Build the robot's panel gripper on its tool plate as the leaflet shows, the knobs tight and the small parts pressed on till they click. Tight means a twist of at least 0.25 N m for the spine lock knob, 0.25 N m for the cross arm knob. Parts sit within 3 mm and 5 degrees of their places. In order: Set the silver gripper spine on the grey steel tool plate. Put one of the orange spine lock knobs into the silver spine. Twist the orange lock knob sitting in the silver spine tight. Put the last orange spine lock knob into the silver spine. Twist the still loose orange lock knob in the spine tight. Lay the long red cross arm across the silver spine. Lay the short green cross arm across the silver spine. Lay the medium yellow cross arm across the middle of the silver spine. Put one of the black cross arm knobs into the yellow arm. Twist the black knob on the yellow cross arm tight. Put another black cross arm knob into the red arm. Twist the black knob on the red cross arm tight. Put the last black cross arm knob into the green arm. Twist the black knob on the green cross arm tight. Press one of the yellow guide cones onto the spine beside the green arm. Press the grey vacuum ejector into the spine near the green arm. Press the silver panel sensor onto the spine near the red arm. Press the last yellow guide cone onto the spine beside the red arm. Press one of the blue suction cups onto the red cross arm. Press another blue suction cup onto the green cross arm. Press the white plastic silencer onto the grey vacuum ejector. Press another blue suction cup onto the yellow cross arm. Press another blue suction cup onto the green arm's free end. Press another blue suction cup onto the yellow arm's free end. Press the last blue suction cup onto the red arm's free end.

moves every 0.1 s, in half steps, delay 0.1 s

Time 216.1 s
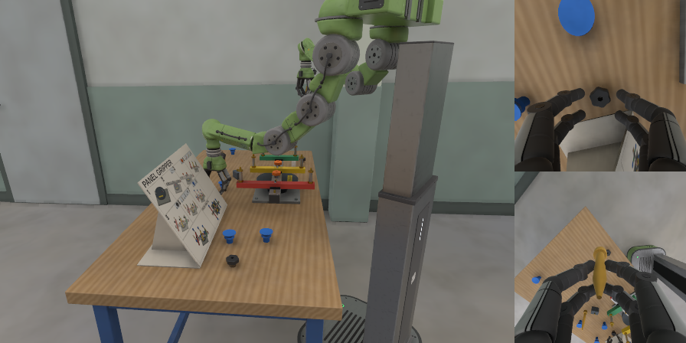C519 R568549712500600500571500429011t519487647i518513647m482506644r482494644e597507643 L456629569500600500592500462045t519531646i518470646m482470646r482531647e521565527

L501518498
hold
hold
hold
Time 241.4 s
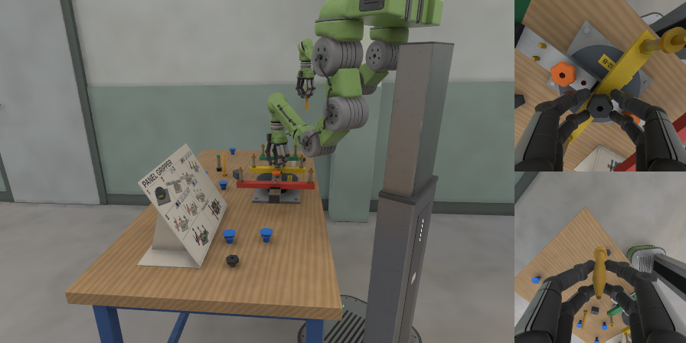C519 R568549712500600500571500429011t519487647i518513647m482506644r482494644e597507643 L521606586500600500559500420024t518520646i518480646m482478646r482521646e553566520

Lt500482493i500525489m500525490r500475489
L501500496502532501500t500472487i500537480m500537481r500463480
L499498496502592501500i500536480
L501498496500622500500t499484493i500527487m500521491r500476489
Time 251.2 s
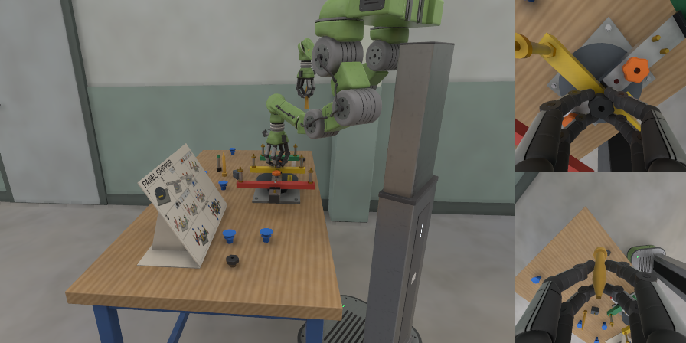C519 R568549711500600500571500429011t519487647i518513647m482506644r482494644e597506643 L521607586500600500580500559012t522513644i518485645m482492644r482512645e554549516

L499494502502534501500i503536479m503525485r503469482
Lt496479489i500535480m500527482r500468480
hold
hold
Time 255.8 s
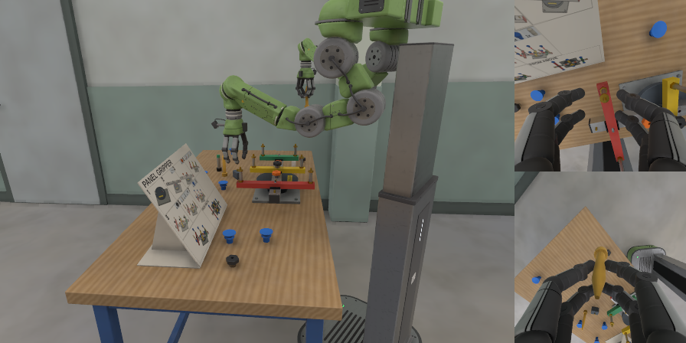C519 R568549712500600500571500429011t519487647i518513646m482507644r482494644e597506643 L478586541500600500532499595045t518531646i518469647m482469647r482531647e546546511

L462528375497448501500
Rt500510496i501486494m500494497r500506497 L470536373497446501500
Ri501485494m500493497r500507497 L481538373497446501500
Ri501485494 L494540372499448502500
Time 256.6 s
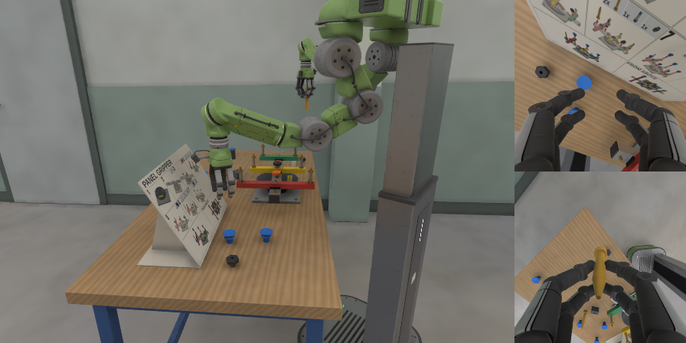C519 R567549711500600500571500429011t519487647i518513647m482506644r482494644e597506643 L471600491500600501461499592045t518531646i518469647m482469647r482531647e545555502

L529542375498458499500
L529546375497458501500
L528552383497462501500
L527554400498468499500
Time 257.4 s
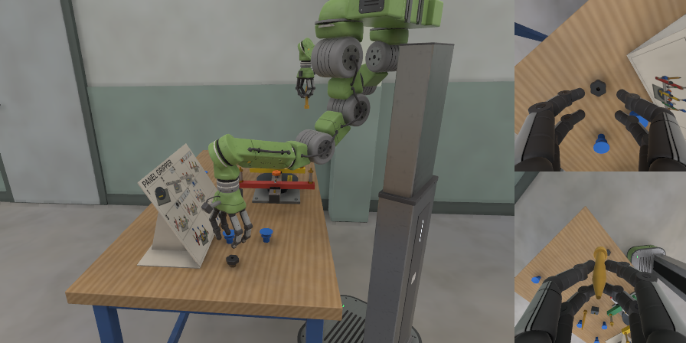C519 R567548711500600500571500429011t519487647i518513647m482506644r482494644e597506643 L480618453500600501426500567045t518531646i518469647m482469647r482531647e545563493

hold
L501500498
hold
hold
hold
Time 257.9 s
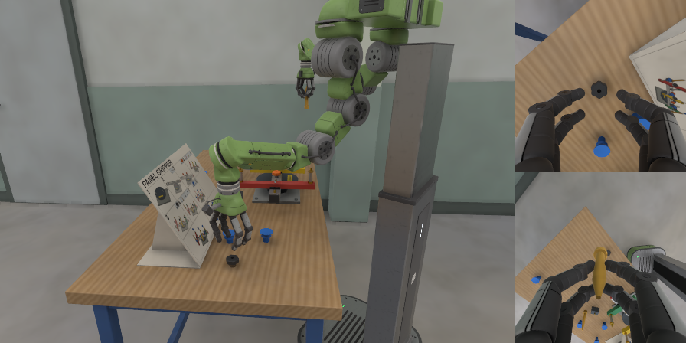C519 R567549712500600500571500429011t519487647i518513647m482506644r482494644e597506643 L480619453500600500426500567045t518531646i518469647m482469647r482531647e545564493

hold
L503500499
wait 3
L503516499500498500500
L503534497500496500500
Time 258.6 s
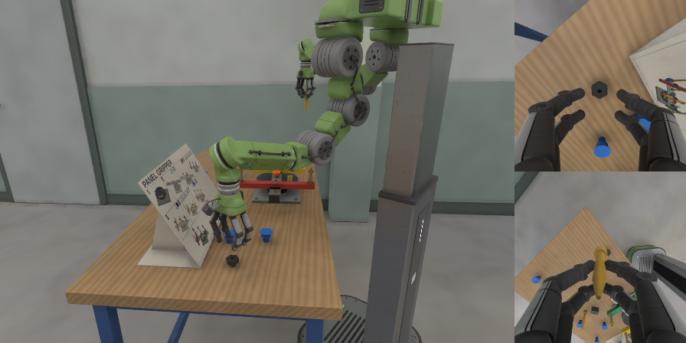C519 R567549711500600500571500429011t519487647i518513647m482506644r482494644e597506643 L480619453500600500425500567045t518531646i518469647m482469647r482531647e545564493

L503558497500494500500
L501570496500492500500
L501560498
L501540498
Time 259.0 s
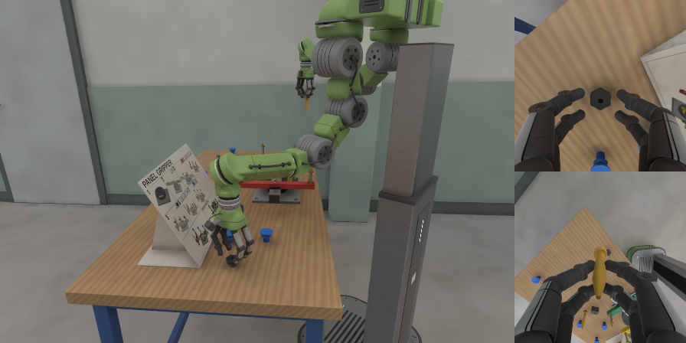C519 R567549711500600500571500429011t519487647i518513647m482506644r482494644e597506643 L481631452501600500423501563045t518531646i518469647m482469647r482531647e545567493

L503518499
hold
hold
hold
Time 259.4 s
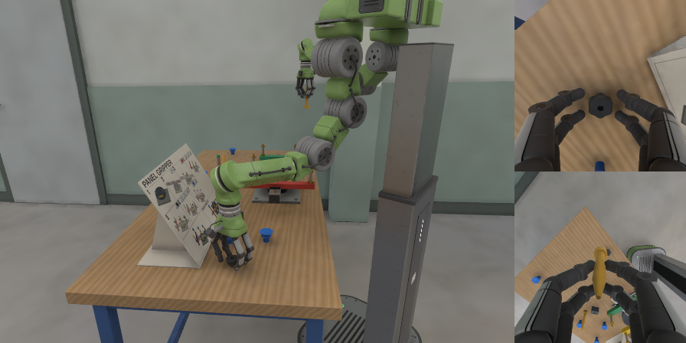C519 R567548711500600500571500429011t519487647i518513647m482506644r482494644e597506643 L481635452500600500422500563045t518531646i518469647m482469647r482531647e545569493

Lt500498500i500503500m500503500r500497500
Lt500492500i500509500m500508500r500491500
Lt500489500i500513500m500512500r500487500
Lt500489500i500513500m500512500r500487500
Lt500489500i500506500m500512500r500489500
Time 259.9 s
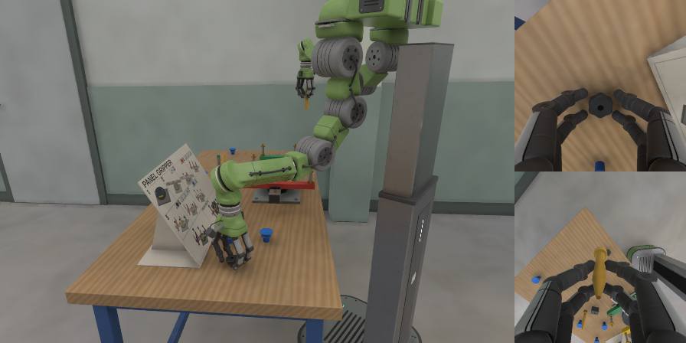C519 R567549711500600500571500429011t519487647i518513647m482506644r482494644e597506643 L481635452500600500422500563032t518524646i518476647m482475647r482524647e545569494

Lt500496500i500506500m500505500r500494500
Lt501500500i500502499r500498499
Lt500492496i500517493m500514494r500485493
Lt500482492i500528486m500526487r500473486
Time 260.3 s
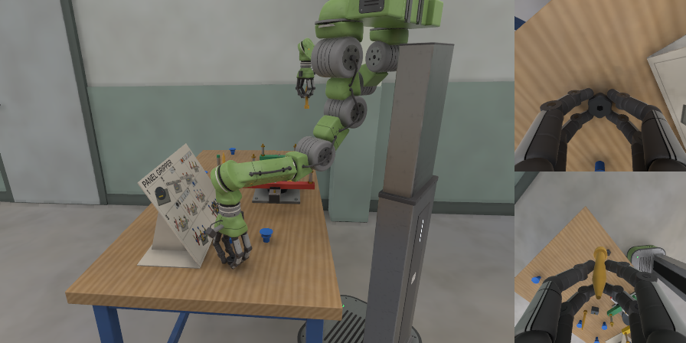C519 R567549711500600500571500429011t519487647i518513647m482506644r482494644e597506643 L481635452500600500422500563019t518518647i518483647m482483647r482517647e545569494

Lt500479490i500531483m500530484r500469483
Lt500480490i500530484r500469484
hold
Lt499481491m500527486
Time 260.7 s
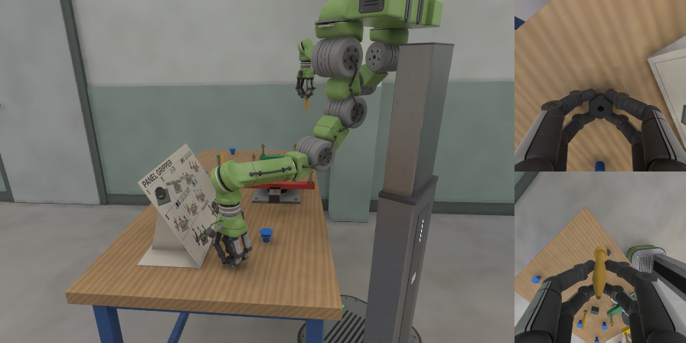C519 R567549711500600500571500429011t519487647i518513647m482506644r482494644e597506643 L481635452500600500422500563013t519515645i518486646m482486645r482514646e545569494

hold
L501486498
L500470500501498503500
L501450504501488503500
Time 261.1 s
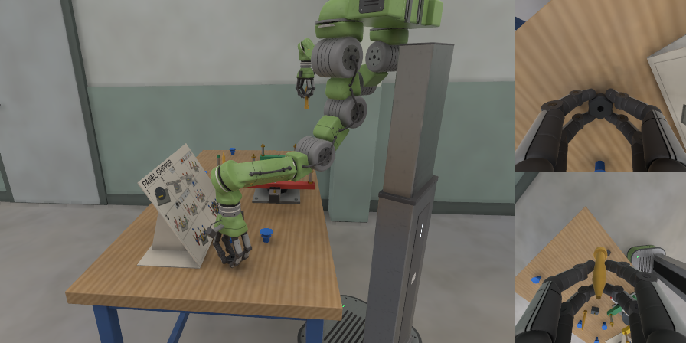C519 R567549711500600500571500429011t519487647i518513647m482506644r482494644e597506643 L480633452500600500422500563013t519514645i518486646m482486645r482514646e546568494

L499438510500474500500
L495436522501448498500
L494444534501424498500
L491456541501410498500
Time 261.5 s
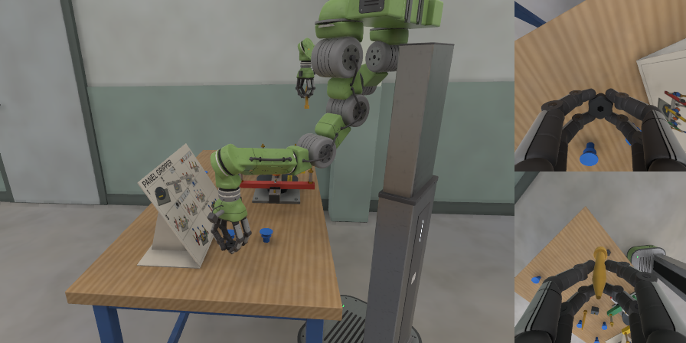C519 R567548711500600500571500429011t519487647i518513647m482506644r482494644e597506643 L480623454499600500412499547013t519514645i518486646m482486645r482514646e546566494

L491466543500404500500
L491474543502402501500
L491476541503402499500
L491478541503402499500
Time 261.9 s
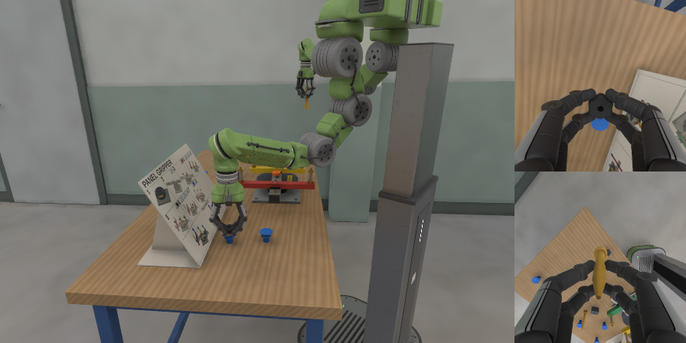C519 R567549712500600500571500429011t519487647i518513647m482506644r482494644e597506643 L478614465499600499404499474013t519514645i518486646m482486645r482514646e547567497

L491482543503402499500
L491484543500400500500
L491484541500400500500
L491484541502402501500
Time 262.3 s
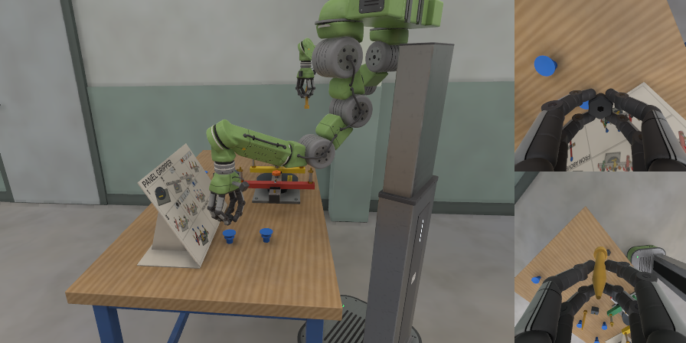C519 R567549711500600500571500429011t519487647i518513647m482506644r482494644e597506643 L476611474500600499443499418013t519514645i518486646m482486645r482514646e546569499

L491484543503402499500
L491484543503402499500e490490505
L489482541500402500500i501529485m501527486r501470484
L488480538500402500500i501529485m501527486r501470484
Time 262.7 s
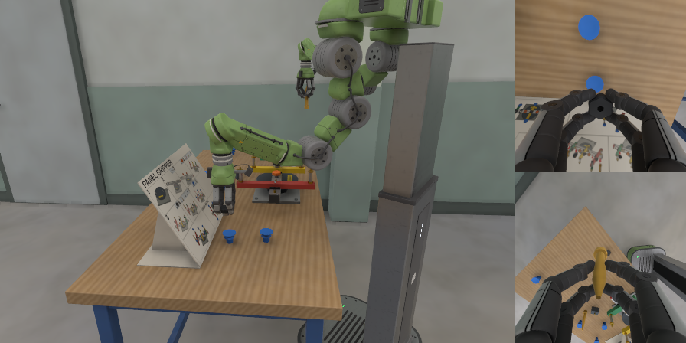C519 R567549711500600500571500429011t519487647i518513647m482506644r482494644e597506643 L474608482500600499501499400013t519514645i518486646m482486645r482514646e545569499

L486480538502400501500i501530485m501527486r501470484
L484474537502400501500t498481491i501530485m501527486r501470484
L484474537502402501500i501529485m501527486r501470484
L485472535503402499500i502529484m502527486r502470484
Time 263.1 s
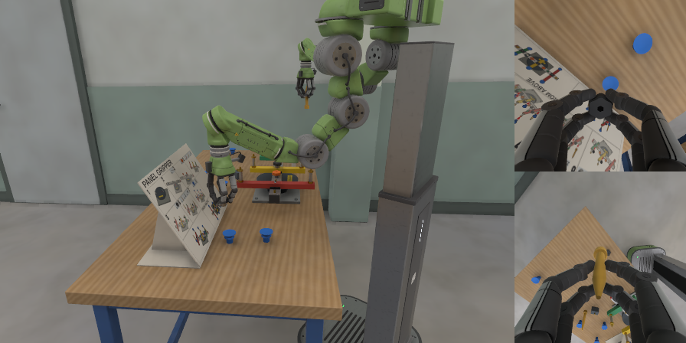C519 R567549711500600500571500429011t519487647i518513647m482506644r482494644e597506643 L471603490500600499566499425013t519514645i518486646m482486645r482514646e542568501

L485472533503402499500i502529484m502527486r502471484
L485470533500402500500i502529485m502527486r502471485
L486470531500402500500t499481491i502529485m502527486r502471485
L485472529502408501500i502529485m502527486r502470485
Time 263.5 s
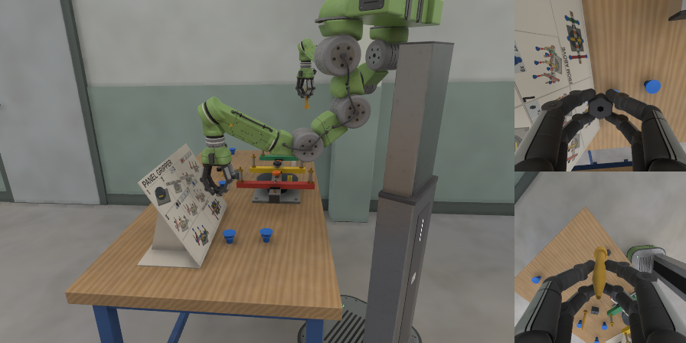C519 R567549711500600500571500429011t519487647i518513647m482506644r482494644e597506643 L467597499501600499600499494013t519515645i518486646m482486645r482514646e538561502

L486476525502420501500i502529485m502527486r502471485
L490480518499442502500i502529485m502527486r502471485
L495488511500464500500i502529485m502527486r502471485
L499494504502484501500i502529485m502527486r502471485
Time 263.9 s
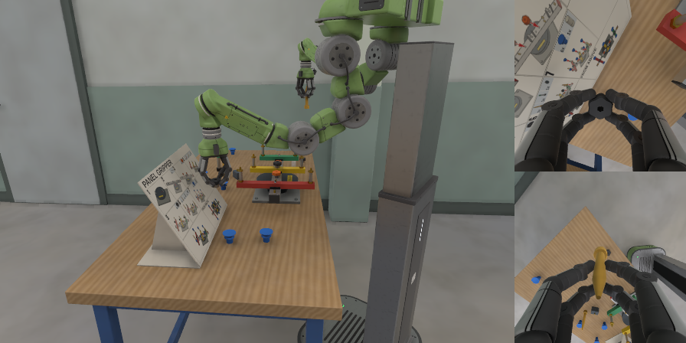C519 R567549712500600500571500429011t519487647i518513647m482506644r482494644e597506643 L464593503500600500592500540013t519515645i518486646m482486645r482514646e536558503

L500496500502494501500i502529485m502527486r502471485
Li502529485m502527486r502471485
Li502529485m502527486r502471485
Li502529485m502527486r502471485
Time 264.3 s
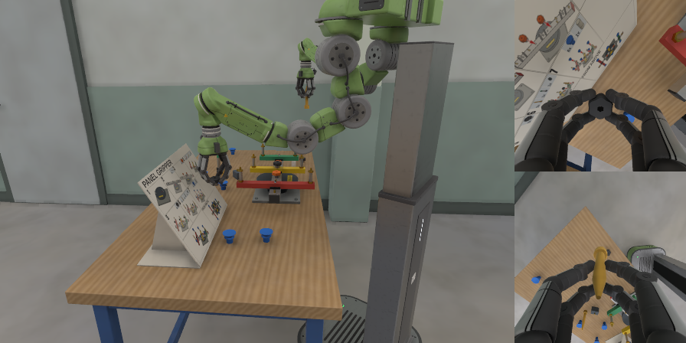C519 R567549711500600500571500429011t519487647i518513647m482506644r482494644e597506643 L464592504500600501588499547013t519515645i518486646m482486645r482514646e536557503

Li502529485m502527486r502471485 B501496502
Li502529485m502527486r502471485 B502489506
Li502529485m502527486r502471485 B503481512
Li502529485m502527486r502471485 B504473517
Li502529485m502527486r502471485 B505465521
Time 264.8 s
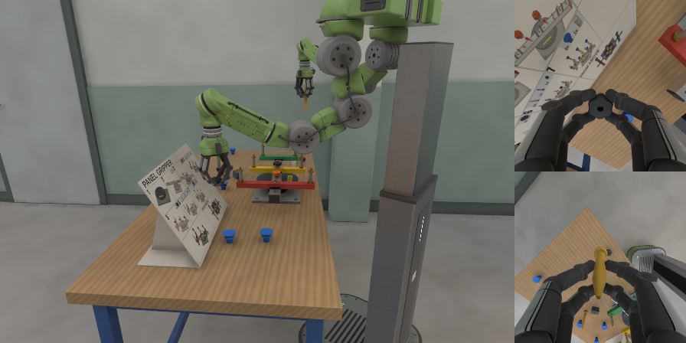C519 R566548713500600500572500430011t519487647i518513647m482506644r482494644e597506646 L466593504501600501588499548013t519515645i518486646m482486645r482514646e538557505

L507496504i502529485m502527486r502471485 B506458525
Li502529485m502527486r502471485 B508452528
Li502529485m502527486r502471485 B509447532
Li502529485m502527486r502471485 B510442535
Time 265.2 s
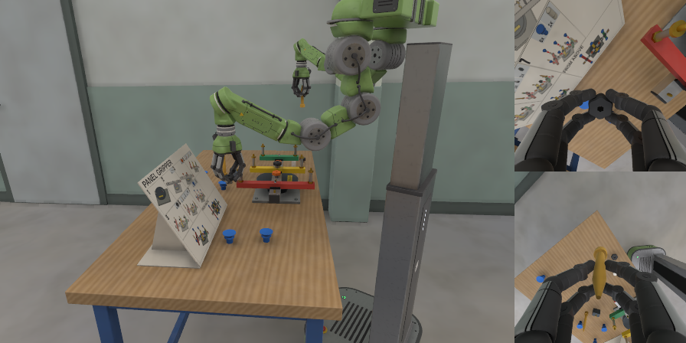C519 R562548727500600500577500436011t519487647i518513647m482506644r482494644e598506664 L479592510500600501584499555013t519515645i518486646m482486645r482514646e552557518

Li502529485m502527486r502471485 B510439537
Li502529485m502527486r502471485 B511436538
Li502529485m502527486r502471485 B512435539
Li502529485m502527486r502471485 B512433540
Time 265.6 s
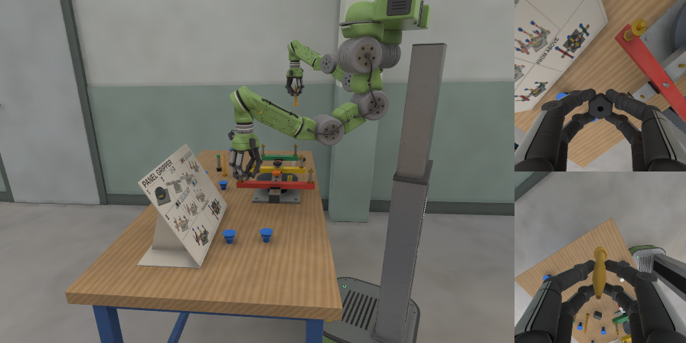C519 R554548743500600500583500445011t519487647i518513647m482506644r482494644e596506685 L494593519500600501577499563013t519515645i518486646m482486645r482514646e566557535

Li502529485m502527486r502471485 B511434540
Li502529485m502527486r502471485 B511435539
Li502529485m502527486r502471485 B511438537
Li502529485m502527486r502471485 B510442535
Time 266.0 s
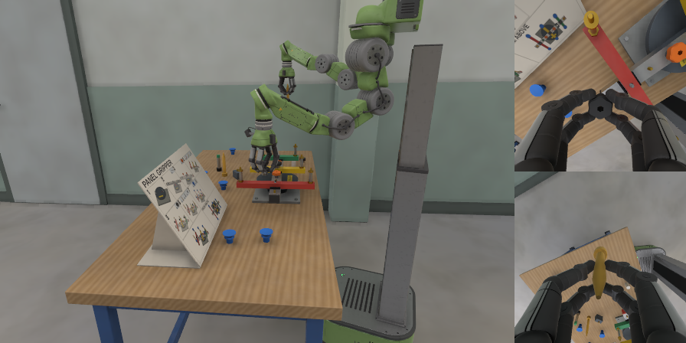C519 R545549758500600500589500454011t519487647i518513647m482506644r482494644e593506701 L508592529500600501571499571013t519515645i518486646m482486645r482514646e576557549

Li502529485m502527486r502471485 B509447533
L502500494500500500500i502529485m503527486r502471485 B508452529
Li503529485m503527486r503471485 B507458525
Li503529485m503527486r503471485 B506464521
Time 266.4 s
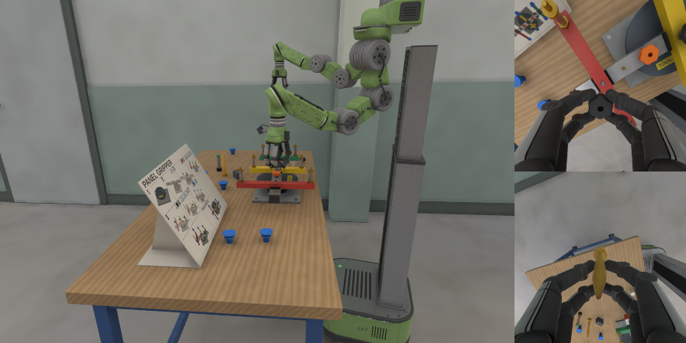C519 R535549771500600500593500462011t519487647i518513647m482506644r482494644e589506718 L520592539500600500564500577013t519515645i518486646m482486645r482514646e586557566

Li503529485m503527486r503471485 B505472517
Li503529485m503527486r503471485 B503479513
Li503529485m503527486r503471485 B501488508
L500502494i503529485m503527486r503471485
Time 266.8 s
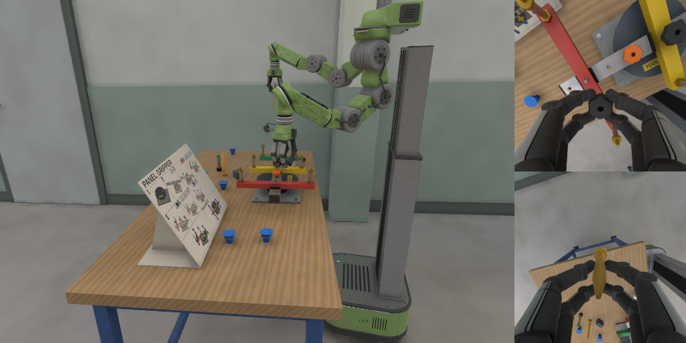C519 R528549778500600500594500467011t519487647i518513647m482506644r482494644e585506728 L526592546500600500559500581013t519515645i518486646m482486645r482514646e591557576

Li503529485m503527486r503471485
Li503529485m503527486r503471485
Li503529485m503527486r503471485
Lt498481491i503529485m503527486r503471485
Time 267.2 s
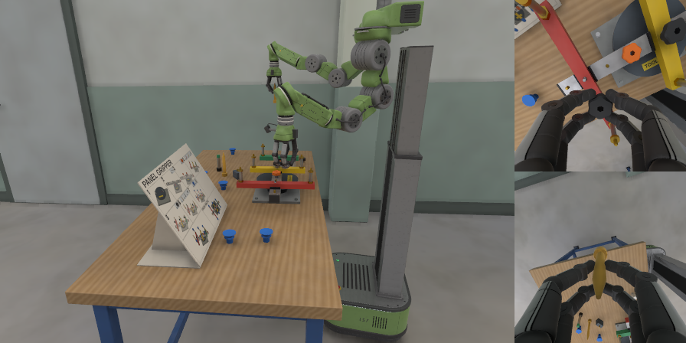C519 R528548777500600500595500467011t519487647i518513647m482506644r482494644e585506728 L526593545500600501559499581013t519515645i518486646m482486645r482514646e591558576

Ri501486495 Li503529485m503527486r503471485
Li503529485m503527486r503471485
Li503529485m503527486r503471485
Li503529485m503527486r503471485
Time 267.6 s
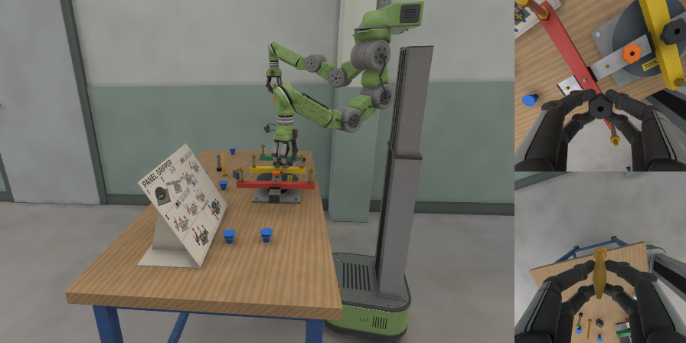C519 R528549777500600500595500467011t519487647i518513647m482506644r482494644e585506729 L526592546500600500559500581013t518515645i518486646m482486645r482514646e591558576

Li503529485m503527486r503471485
Li503529485m503527486r503471485
L493498496i503529485m503527486r503471485
L482496490i503529485m503527486r503471485
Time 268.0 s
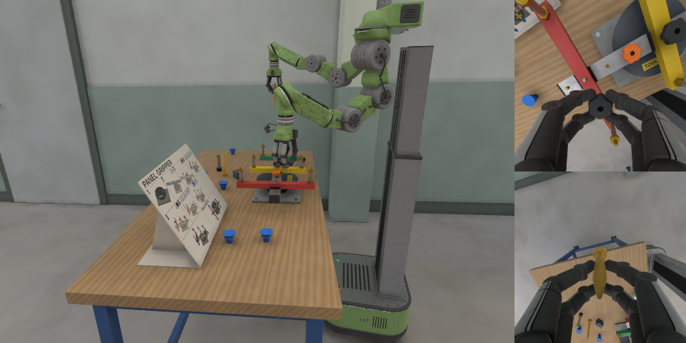C519 R528548777500600500595500467011t519487647i518513647m482506644r482494644e585506729 L526593545500600501559499581013t518515645i518486646m482486645r482514646e591557576

Ri501487494m500494497r500506497 L467502484i503529485m503527486r503471485e469492486
L458512481i503529485m503527486r503471485e463492484
Re497498501 L464526482i503529485m503527486r503471485e470504489
Ri501486495 L478538489i503529485m503527486r503471485
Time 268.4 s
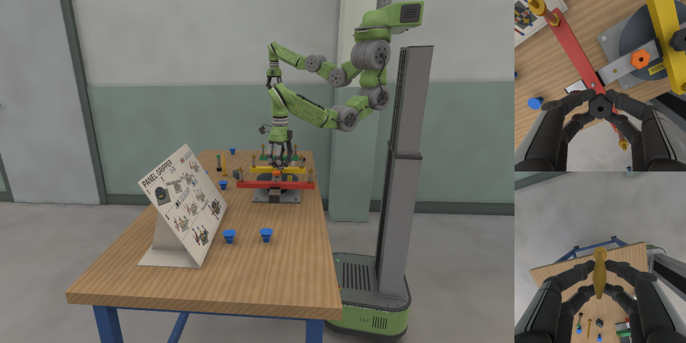C519 R528549777500600500595500467011t519487647i518513647m482506644r482494644e585506729 L520593543501600501559499581013t518515645i518486646m482486645r482514646e585556574

Rt500511496i501485494m500493497r500507497 L493538496i503529485m503527486r503471485
Ri501485494 L503526499i503529485m503527486r503471485
Ri501485494 L504512499i503529485m503527486r503471485
Ri501485494 Li503529485m503527486r503471485
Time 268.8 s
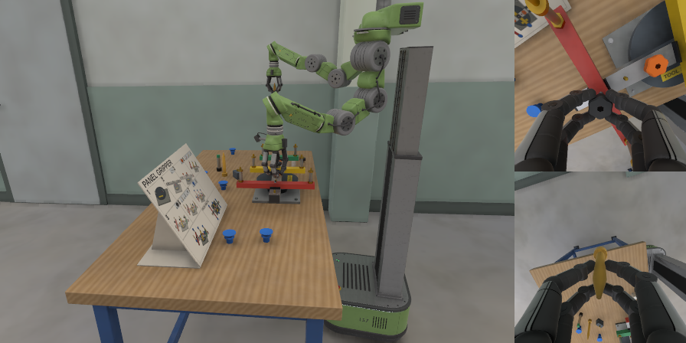C519 R528548777500600500595500467011t519487647i518513647m482506644r482494644e585506728 L517601541500600501559499581013t518515645i518486646m482486645r482514646e584560573

Ri501486494m500494497r500506497 L502500501i503529485m503527486r503471485
Rt500510496i501487495m500495498 Li503529485m503527486r503471485
Rt500509496i501487495r500505498 Li503529485m503527486r503471485
Ri501487495 L501502498i503529485m503527486r503471485
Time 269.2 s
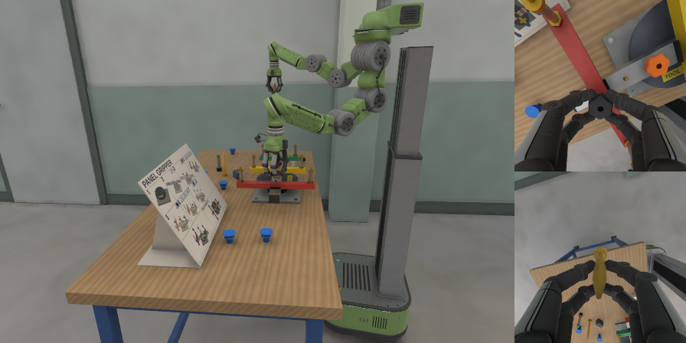C519 R528549777500600500595500467011t519487647i518514647m482507644r482494644e585506728 L517601541500600501559500581013t518515645i518486646m482486645r482514646e584560573

Ri501487495 L502506501497500501500i503529485m503527486r503471485
L501510503i503529485m503526486r503471485
L501512503i503529485m503526486r503471485
L500510500i503529485m503527486r503471485
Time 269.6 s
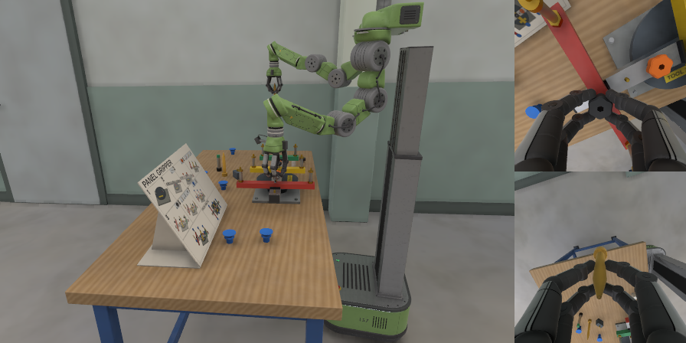C519 R528548777500600500595500467011t519487647i518514647m482507644r482494644e585506728 L517603542500600499559501581013t518515645i518486646m482486645r482514646e584561573

L503510499i503529485m503527486r503471485
L503512499i503529485m503527486r503471485
Li503529485m503527486r503471485
Li503528485m503527486r503471485
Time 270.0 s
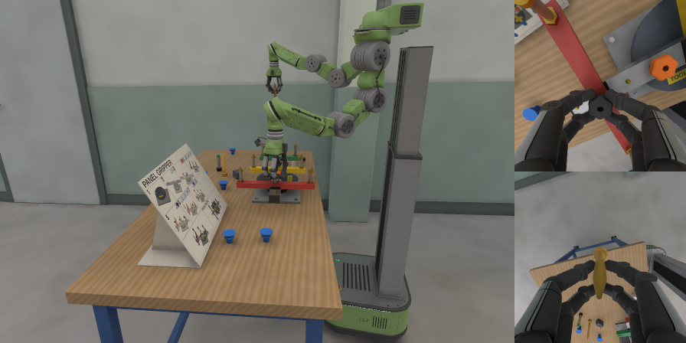C519 R528548777500600500595500467011t519487647i518514647m482507644r482494644e585506728 L517605542499600499559501581013t518515645i518486646m482486645r482514646e584563573

Li503529485m503527486r503471485
Li503529485m503527486r503471485
L503506499500502500500t499482491i503527486m503526487r503472486
L503504499500538500500t499483492i503526487m503524488r503474487
L503502499500584500500t499484492i503524488m503522489r503475488
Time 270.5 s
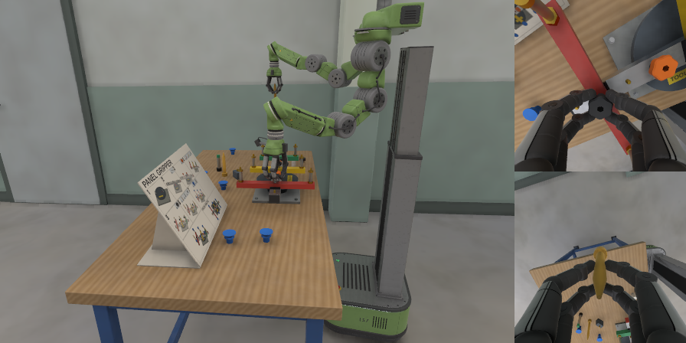C519 R528549777500600500595500467011t519487647i518514647m482507644r482494644e585506728 L517605542499600499559501581013t518515645i518486646m482486645r482514646e584563573

L503502499500612500500t499484493i503524489m503522490r503476489
Re497502501 L503502499500620500500t499485493i503523489m503521490r503477489e502476501
L503502499500622500500i503523489m503521490r503477489
L503502499500622500500i503523490m503521491r503477490
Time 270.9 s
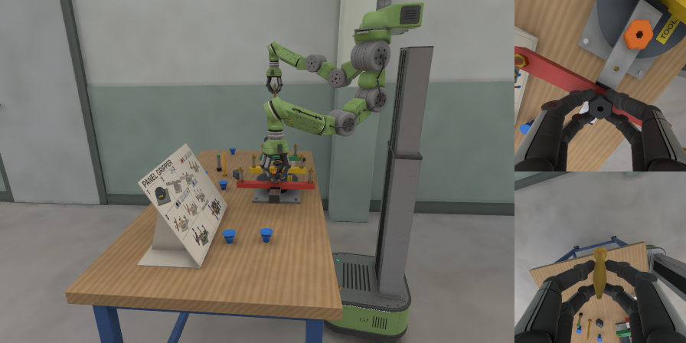C519 R528549777500600500595500467011t519487647i518514647m482507644r482494644e585506729 L517605542499600500597501525013t519515645i518486646m482486645r482514646e585560574

L503502499500620500500i503522490m503520491r503477490
L503502499500620500500i503523490m503520491r503478490
L503502499500620500500i503522490m503520491r503478490
L503502499500620500500t498486494i504522490m504520491r503478490
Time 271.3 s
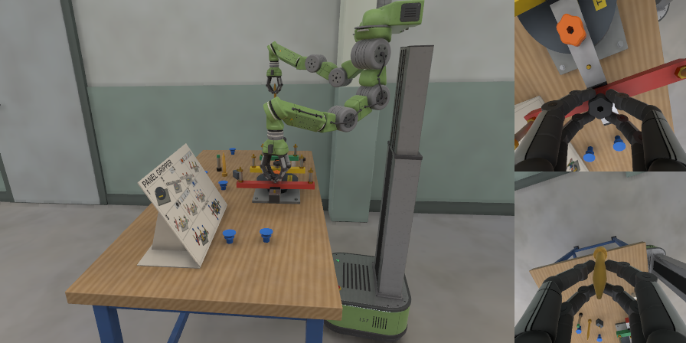C519 R528549777500600500595500467011t519487647i518514647m482507644r482494644e585506729 L517605542499600500582501443013t519515645i518486646m482486646r482514646e586556574

L503502499500620500500i504522490m504520491r504478490
L503502499500620500500i504522490m504520491r504478490
L503502499499622502500t499486494i504522490m504520491r504478490
L503502499499620502500i504522490m504520491r504479490
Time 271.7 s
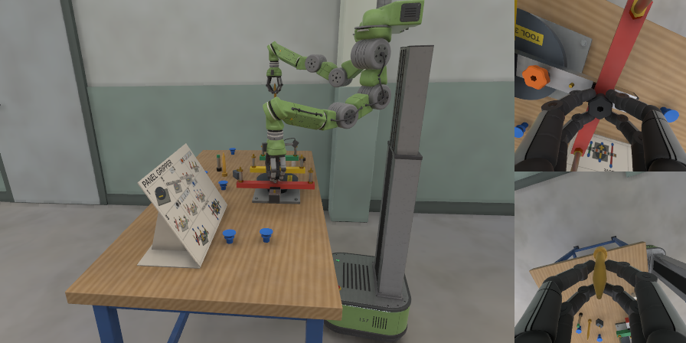C519 R528549777500600500595500467011t519487647i518514647m482507644r482494644e585506729 L517605542500600501512501401013t518515645i518486646m482486646r482514646e586553574

L503502499500620500500i504522490m504520491r504479490
L503502499500620500500i504521490m504520491r504479490
L503502499500620500500i504521490m504519491r504479490
L503502499499620502500i504521490m504519491r504479491
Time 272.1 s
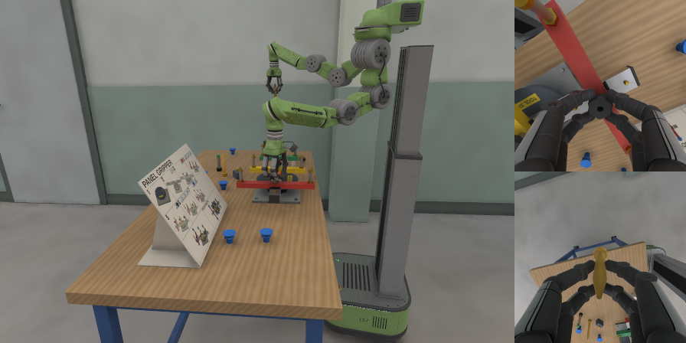C519 R528549777500600500595500467011t519487647i518514647m482507644r482494644e585506729 L517605542500600501433501426013t518515645i518486646m482486646r482514646e586549574

L503502499499620502500i504521490m504520491r504479490
L503502499500620500500i504522490m504520491r504479490
L503502499500620500500i504522490m504520491r504478490
L503502499500620500500i504522490m504520491r504478490e498496499
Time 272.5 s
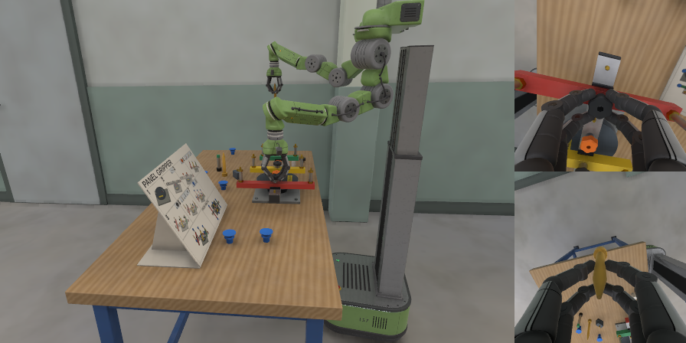C519 R528549777500600500595500467011t519487647i518514647m482507644r482494644e585506729 L517605542501600500401501512013t518515645i518486646m482486646r482514646e586545574

L503502499500620500500i504522490m504520491r504479490e498506499
L503502499500620500500i504522490m504520491r504479490
L503502499500620500500i504522490m504520491r504479490e498500499
L503502499500618500500i504522490m504520491r504479490
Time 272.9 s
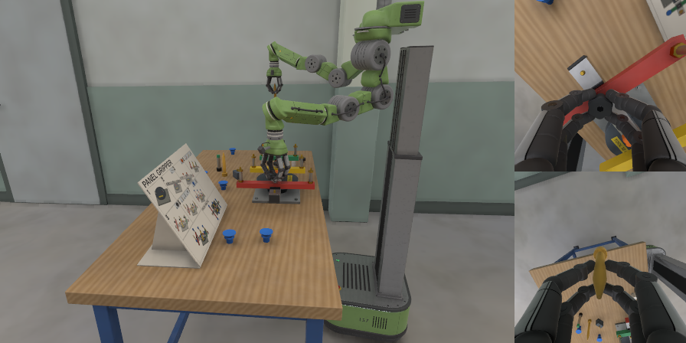C519 R528549777500600500595500467011t519487647i518514647m482507644r482494644e585506729 L517605542501600499435501576013t518515645i518486646m482486646r482514646e586546574

L503502499500582500500i504522490m504520491r504479490
L503502499502536501500i504522490m504520491r504479490
L503502499502508501500i504522490m504520491r504479491
Li504522490m504520491r504479491
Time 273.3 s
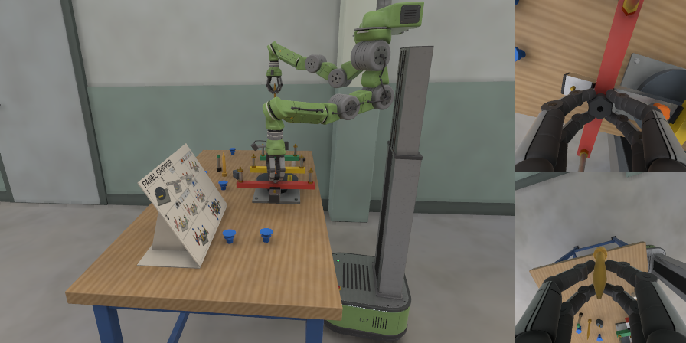C519 R528549777500600500595500467011t519487647i518514647m482507644r482494644e585506729 L517605542500600500488500599013t518515645i518486646m482486646r482514646e587545574

Lt499488495i503519492m503517493r503482492
Lt500495498i501508497m501507497r501492497
Lt500501500i500499500m500499500r500501500
L503502499500496500500t500501500
L503502499500490500500t500502500i500499500m500499500r500501500
L503502499500456500500t500502500i500498500m500498500r500502500
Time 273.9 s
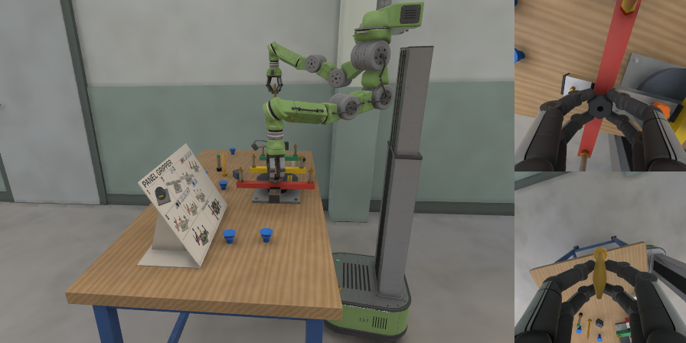C519 R528549777500600500595500467011t519487647i518514647m482507644r482494644e585506729 L517605542500600500487500599017t519517646i518484646m482484646r482516646e587545574

L501502498501414498500t500504500i500495500m500495500r500505500
L501500498501388498500t500507500i500492500m500492500r500508500
L503498499500384500500t500508500i500491500r500509500
L503498499500384500500t500503501i500495501m500496501r500505501
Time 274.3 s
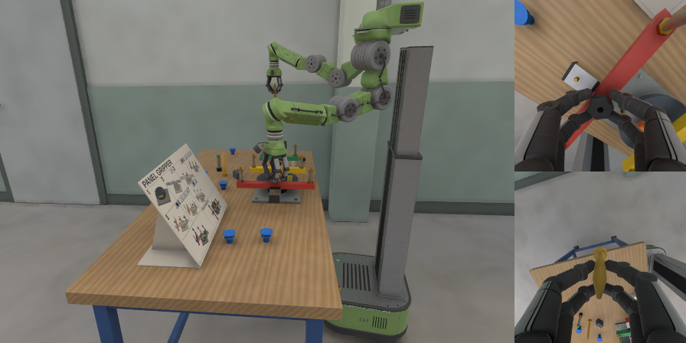C519 R528549777500600500595500467011t519487647i518514647m482507644r482494644e585506729 L517605542501600500433501574029t519523646i518478646m482478646r482522646e586548574

L503498499500382500500i500499501
L503498499500382500500i500501500r500499500
L502500501500384500500
L501500498500384500500
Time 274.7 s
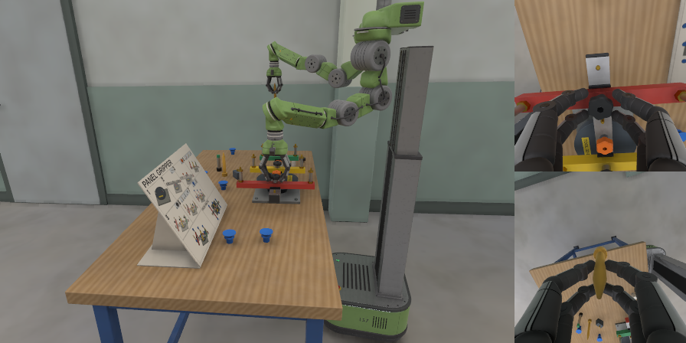C519 R528549777500600500595500467011t519487647i518514647m482507644r482494644e585506729 L517605542501600500401500511033t519524647i518475647m482475647r482526647e586551574

L501500498500384500500
L503500499500384500500
L503498499500384500500
L502498501501382498500
